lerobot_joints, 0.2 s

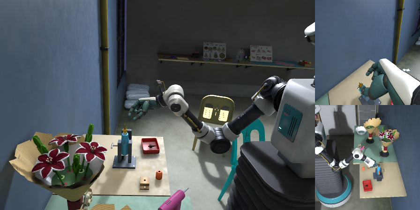R joints 28 12 111 -4 -81 78, 596 -313 249, 65 36 -67, 48 -88 0, 19, tips 15 23 124, 15 71 126, 6 43 74, -10 40 65, -22 40 59. Torso joints 349. Base. Camera 602 582 697, -12 -91 -39, -99 10 7
{"j1.pos": 27.5, "j2.pos": 12.0, "j3.pos": 110.8, "j4.pos": -3.7, "j5.pos": -80.8, "j6.pos": 77.5, "grip.pos": 20, "thumb_x.pos": 14.6, "thumb_y.pos": 22.8, "thumb_z.pos": 124.2, "index_x.pos": 15.5, "index_y.pos": 71.0, "index_z.pos": 125.5, "middle_x.pos": 5.9, "middle_y.pos": 43.0, "middle_z.pos": 73.9, "ring_x.pos": -10.0, "ring_y.pos": 40.0, "ring_z.pos": 65.4, "little_x.pos": -21.8, "little_y.pos": 40.0, "little_z.pos": 59.0, "t1.pos": 348.7, "forward.pos": 0.0, "left.pos": 0.0, "turn_left.pos": 0.0}

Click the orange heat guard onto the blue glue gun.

{"j1.pos": 27.5, "j2.pos": 12.0, "j3.pos": 110.7, "j4.pos": -3.7, "j5.pos": -80.7, "j6.pos": 77.5, "grip.pos": 22, "thumb_x.pos": 14.6, "thumb_y.pos": 20.8, "thumb_z.pos": 125.2, "index_x.pos": 15.5, "index_y.pos": 74.0, "index_z.pos": 126.5, "middle_x.pos": 5.9, "middle_y.pos": 43.0, "middle_z.pos": 76.9, "ring_x.pos": -10.1, "ring_y.pos": 40.1, "ring_z.pos": 66.2, "little_x.pos": -21.0, "little_y.pos": 39.3, "little_z.pos": 59.4, "t1.pos": 348.7, "forward.pos": 0.1, "left.pos": 0.0, "turn_left.pos": 0.0}
